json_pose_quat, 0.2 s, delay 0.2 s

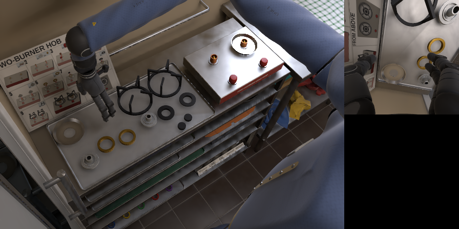R 830 107 123, -1 0 -100, -100 1 1, 131, tips 0 -78 176, 15 76 178, -15 76 178. Base. Camera 143 457 1229, 34 -40 -85, -71 -70 4
{"arm": {"position": [0.830, 0.107, 0.123], "rotation": [0.002, 0.703, -0.711, -0.003], "gripper": 0.131, "thumb": [0.000, -0.078, 0.176], "index": [0.015, 0.076, 0.178], "middle": [-0.015, 0.076, 0.178]}, "base": [0.000, 0.000, 0.000]}

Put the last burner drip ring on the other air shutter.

{"arm": {"position": [0.855, 0.205, 0.098], "rotation": [-0.001, 0.794, -0.608, 0.000], "index": [0.015, 0.076, 0.177]}}
